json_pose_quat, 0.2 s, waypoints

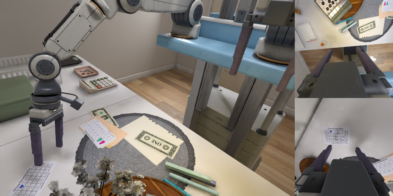R 903 -119 807, 21 18 -96, -71 -64 -28, 80. L 550 215 1079, 0 0 -100, 0 -100 0, 80. Camera 932 300 1206, -59 -62 -52, -75 66 6
{"right": {"position": [0.903, -0.119, 0.807], "rotation": [0.127, -0.905, 0.402, -0.061], "gripper": 0.080}, "left": {"position": [0.550, 0.215, 1.079], "rotation": [0.000, -1.000, 0.000, 0.000], "gripper": 0.080}}

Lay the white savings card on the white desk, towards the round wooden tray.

{"right": {"position": [0.884, -0.135, 0.853], "rotation": [0.127, -0.905, 0.402, -0.059]}}
